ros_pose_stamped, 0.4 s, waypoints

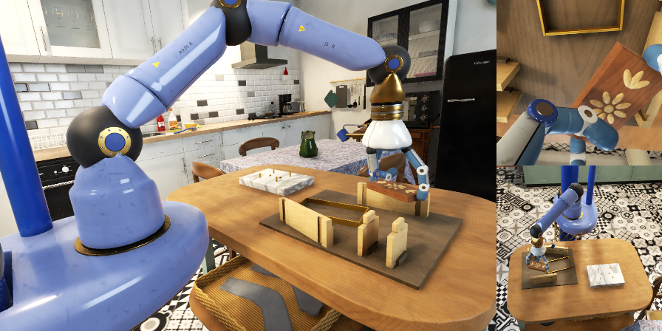R 516 -274 94, 1 -1 -100, 93 -38 1, 92, tips 0 23 107, 62 33 148, -60 33 148. Base. Camera -56 -489 299, 64 73 -23, 74 -67 -8
pose: {position: {x: 0.5158, y: -0.2737, z: 0.0943}, orientation: {x: 0.829, y: 0.559, z: 0.002, w: 0.005}}
gripper: {position: 0.0916}
thumb: {thumb_x: 0.0000, thumb_y: 0.0232, thumb_z: 0.1066}
index: {index_x: 0.0616, index_y: 0.0334, index_z: 0.1476}
middle: {middle_x: -0.0598, middle_y: 0.0325, middle_z: 0.1477}
base: {forward: 0.0000, left: 0.0000, turn_left: 0.000}

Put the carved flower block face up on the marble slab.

pose: {position: {x: 0.5400, y: -0.1116, z: 0.0962}, orientation: {x: 0.783, y: 0.621, z: 0.000, w: 0.001}}
gripper: {position: 0.0764}
index: {index_x: 0.0540, index_y: 0.0316, index_z: 0.1490}
middle: {middle_x: -0.0519, middle_y: 0.0319, middle_z: 0.1487}
base: {forward: 0.0001, left: -0.0001, turn_left: 0.000}
